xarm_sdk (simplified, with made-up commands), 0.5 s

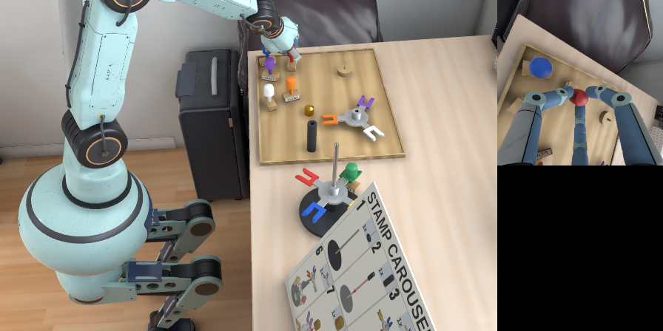R 501 257 812, 39 45 -80, 92 -28 29, 23, tips 0 -20 147, 16 9 147, -17 10 146. Base. Camera 252 -887 1644, 6 67 -74, 98 -17 -7
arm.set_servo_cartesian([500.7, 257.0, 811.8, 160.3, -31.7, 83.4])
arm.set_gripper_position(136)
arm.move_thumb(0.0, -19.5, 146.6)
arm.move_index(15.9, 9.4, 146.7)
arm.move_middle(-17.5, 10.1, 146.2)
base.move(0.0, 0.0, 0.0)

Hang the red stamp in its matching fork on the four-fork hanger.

arm.set_servo_cartesian([503.8, 197.1, 868.1, 160.6, -31.5, 80.6])
arm.set_gripper_position(47)
arm.move_thumb(0.0, -11.5, 142.6)
arm.move_index(7.2, 2.9, 141.8)
arm.move_middle(-8.0, 4.6, 141.6)
